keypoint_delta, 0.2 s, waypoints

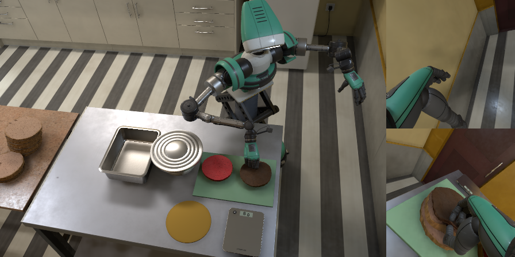R 177 1539 1061, 0 98 -20, 2 -20 -98, 2, tips 17 32 106, 19 55 108, 6 44 74, -10 40 66, -21 39 60. L 673 1319 1310, 0 100 0, -55 0 84, 96, tips 15 12 123, 21 -106 124, 4 -106 125, -13 -107 122, -28 -104 102. Base. Camera 1566, -7 75 66, 100 9 0

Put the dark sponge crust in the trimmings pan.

R500501501499499496499500505t501503500i501495500m499500500r500500500l501500500 L500500499 B500500500
